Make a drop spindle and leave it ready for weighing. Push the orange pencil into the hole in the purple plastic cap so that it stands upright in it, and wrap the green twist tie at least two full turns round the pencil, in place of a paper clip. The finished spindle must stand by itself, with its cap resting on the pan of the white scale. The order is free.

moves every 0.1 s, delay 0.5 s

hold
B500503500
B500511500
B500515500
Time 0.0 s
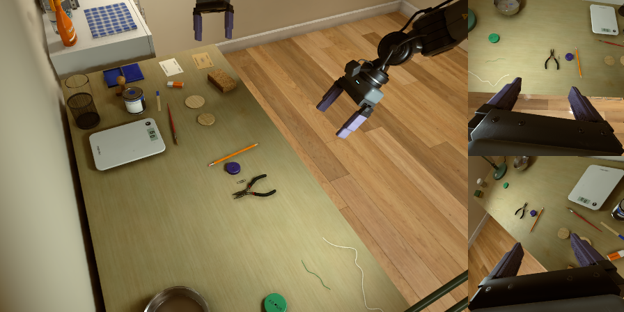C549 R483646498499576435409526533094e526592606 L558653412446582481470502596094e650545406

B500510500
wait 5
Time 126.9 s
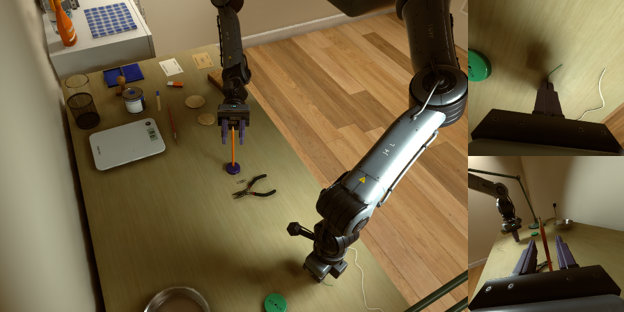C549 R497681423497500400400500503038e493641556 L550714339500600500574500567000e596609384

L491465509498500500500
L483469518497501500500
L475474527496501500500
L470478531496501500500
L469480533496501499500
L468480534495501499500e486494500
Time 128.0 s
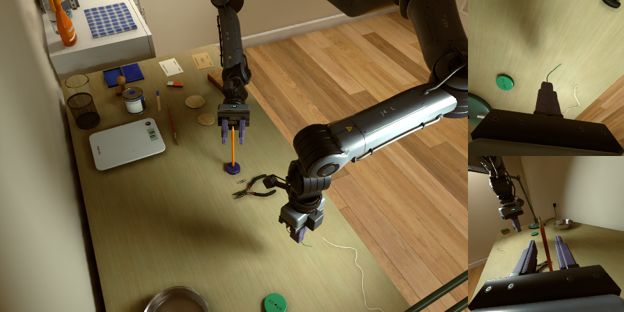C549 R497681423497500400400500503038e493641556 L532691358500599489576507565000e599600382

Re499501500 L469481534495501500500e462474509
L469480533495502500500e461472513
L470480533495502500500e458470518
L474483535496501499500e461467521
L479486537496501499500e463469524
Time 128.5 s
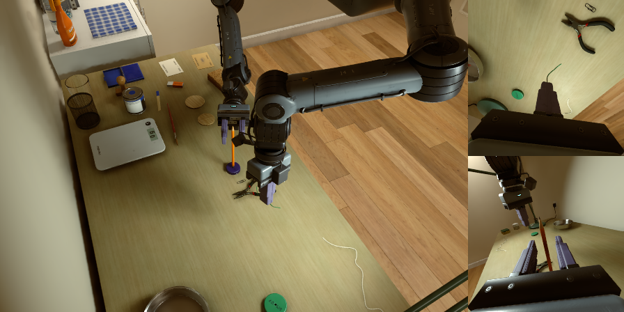C549 R497681423497500400400500503038e493641556 L514680377500598479577514562000e583590383

L488492538496501500500e470478522
L497497535497500500500e479490516
L501500522e490495508
L500500508e496499503
hold
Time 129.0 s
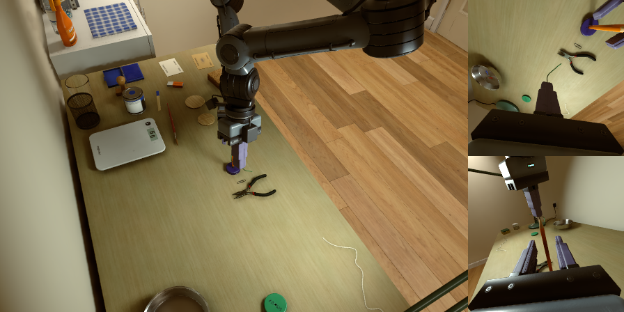C549 R497681423497500400400500503038e493641556 L499670397499595470579519559000e561573394

L499500500
hold
hold
L503507505500501500500
L505514511501501500500
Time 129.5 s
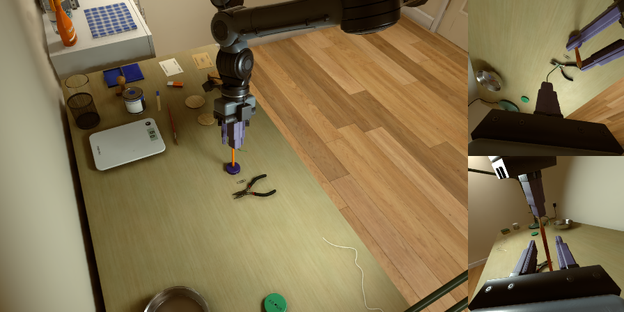C549 R497681423497500400400500503038e493641556 L499669407499594467578521558000e555570398

L505514513
L503509512
L501505510
L501503508
L501502506
L501501504
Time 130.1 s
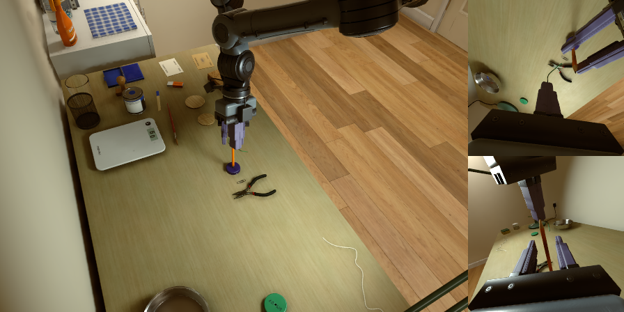C549 R498681423497500400400500503038e493641556 L500673411499595468579520558000e554572399

hold
L500500500
hold
hold
R500500500500500500497
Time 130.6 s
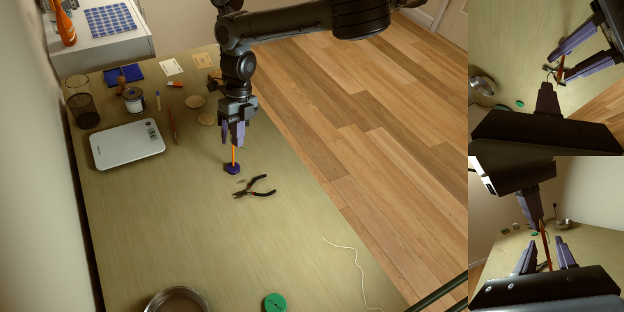C549 R497681423497500400400500503038e493641556 L501675415499595468579520558000e552573400

R500500500500500500496
hold
R500500500500500500497
hold
R500500500500500500497
hold
R500500500500500500497
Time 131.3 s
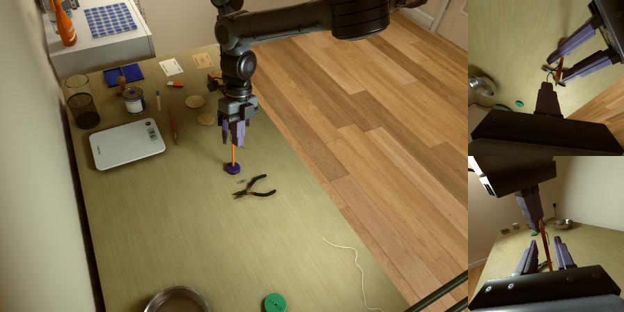C549 R497681423497500400400500503034e493641556 L501675415499595468579520558000e552573400

hold
R500500500500500500497
hold
R500500500500500500497
hold
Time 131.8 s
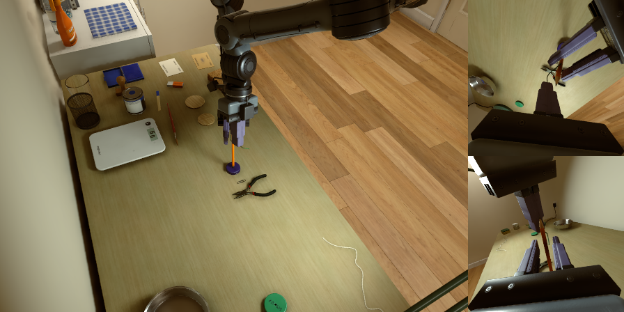C549 R497681423497500400400500503025e493641556 L501675415499595468579520558000e552573400

R500500500500500500497
hold
R500500500500500500497
hold
R500500500500500500497
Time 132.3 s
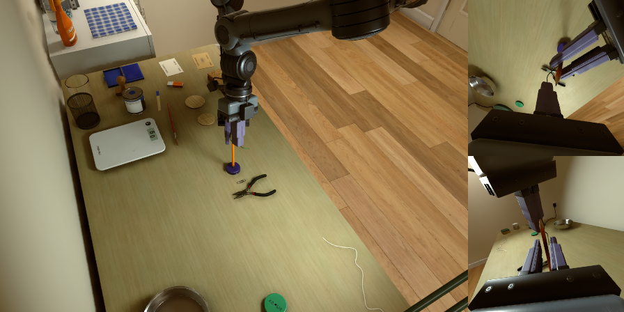C549 R497681423497500400400500503019e493641556 L501675415499595468579520558000e552573400

hold
R500500500500500500497
hold
hold
hold
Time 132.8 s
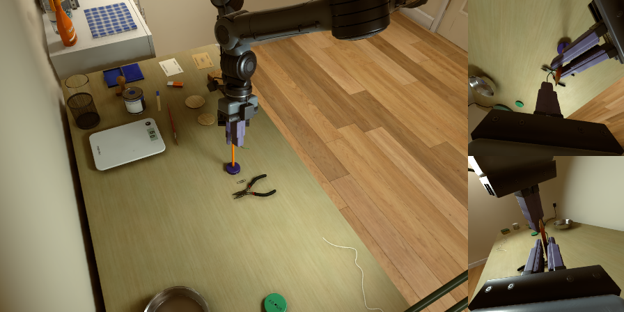C549 R497681423497500400400500503010e493641556 L501675415499595468579520558000e552573400

hold
hold
R500500500500500500496
R500500500500500500497
hold
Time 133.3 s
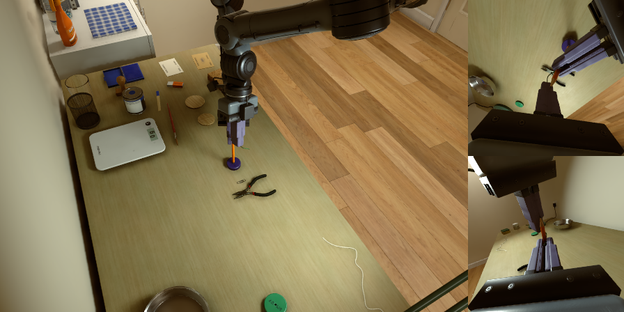C549 R498681423497500400400500503006e493641556 L501675415499595468579520558000e552573400

R500500500500500500509
R500500500500500500497 L500500500500500500513
hold
hold
R500500500500500500508
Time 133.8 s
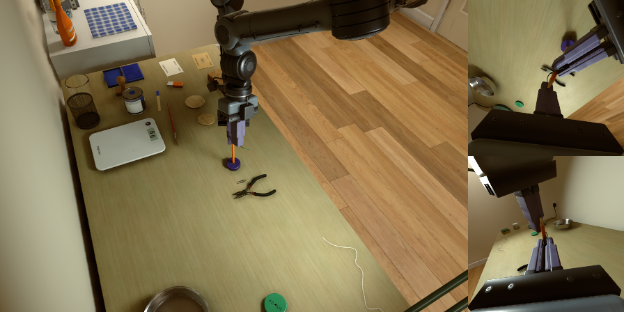C549 R497681423497500400400500503007e493641556 L501675415499595468579520558000e552573400

L500499500500500500513
R500500500500500500508 L502493497501500501500
L504487494502500501500
L505490494507501503500
L504497496512502506500
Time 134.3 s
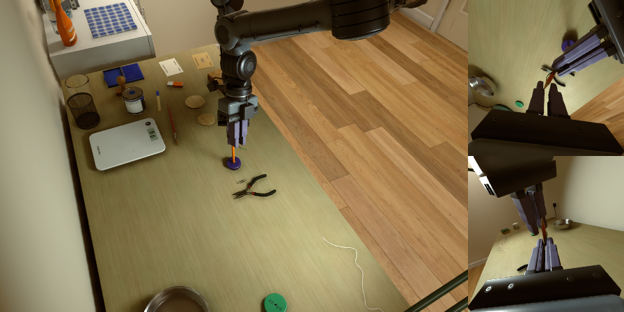C549 R497681423497500400400500503006e493641556 L501675415499595468579520558013e552573400

L505501497514502508500
L505501498515501508500
L504500498515501507500
L503500498515502508500
L504500498515502508500
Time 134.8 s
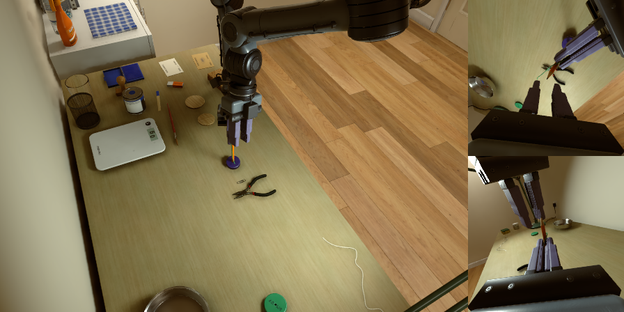C549 R497681423497500400400500503007e493641556 L502671413493597478579518559026e563572393

L504500497515502508500
L504499497515502508500
L504499497514501508500
L504499498514501507500
L505499498515502507500
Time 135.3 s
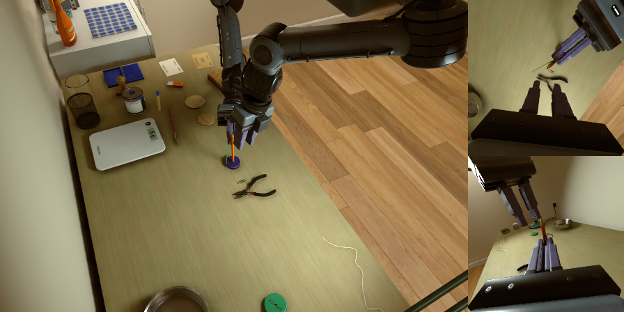C549 R497681423497500400400500503007e493641556 L505671411479597507578513561026e585578383

L504498497515502508500
L504498497515502508500
L504497497515502508500
L505497497514501508500
L505498496514501507500
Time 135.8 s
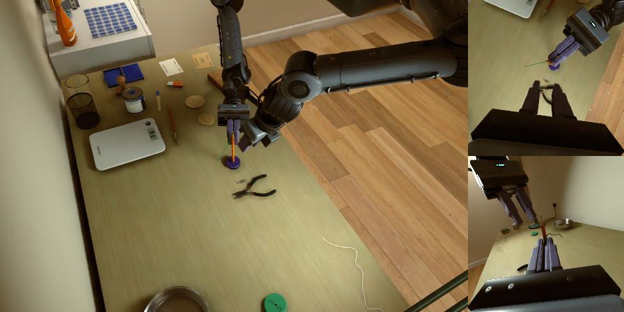C549 R497681423497500400400500503007e493641556 L507671410466588534579507561026e601584381

L504498497513501506500
L503498498509501505500
hold
L501500500501500501500
L500500500
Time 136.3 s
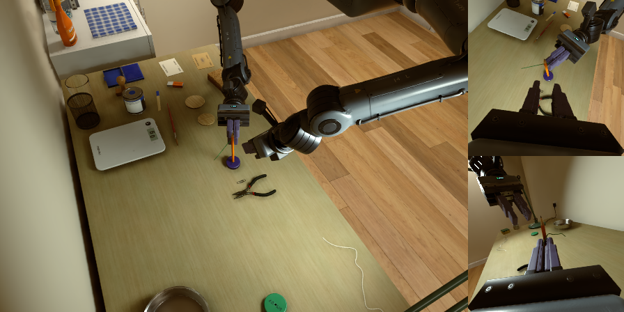C549 R498681423497500400400500503007e493641556 L510669408456569558580501560026e610589381

hold
hold
hold
hold
hold
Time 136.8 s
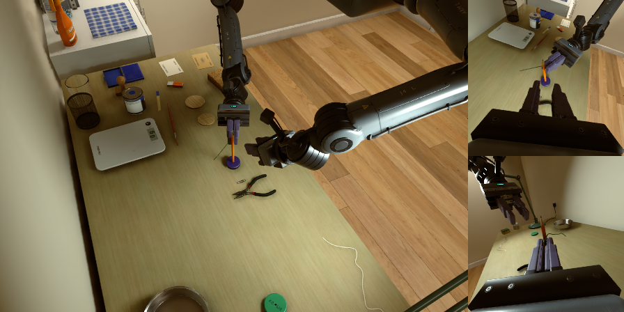C549 R497681423497500400400500503007e493641556 L511669408453561564581500559026e612590381

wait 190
L497513507505494500503
L495526515509489500500
L496531519510487501500e498513500
L495531518510486501500
L494531517511485501500
L494531517511486501500
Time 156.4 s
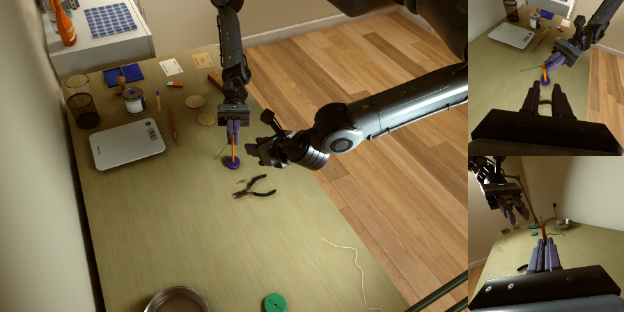C549 R497681423497500400400500503007e493641556 L510669408452561563580500560026e612591381

L492530518509487501500
L488528518508489501500
L484522516505493501500
L482515513
L487508507
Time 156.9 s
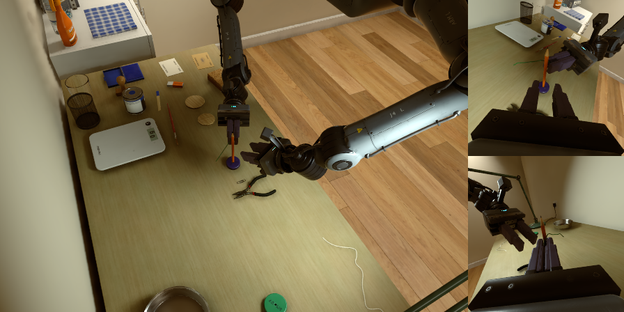C549 R497681423497500400400500503007e493641556 L507687417436548560562486577029e609601382

L495504502500499500500
hold
hold
hold
hold
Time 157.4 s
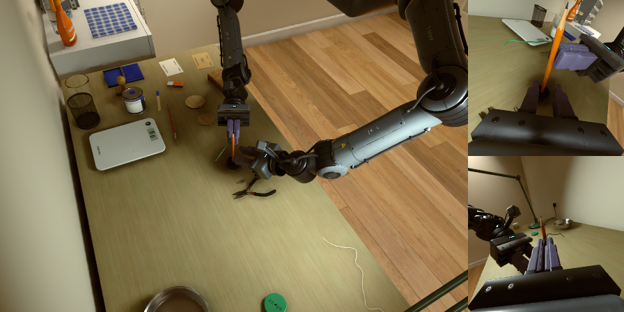C549 R497681423497500400400500503007e493641556 L499698426428542556552479583029e600610384

hold
hold
hold
hold
hold
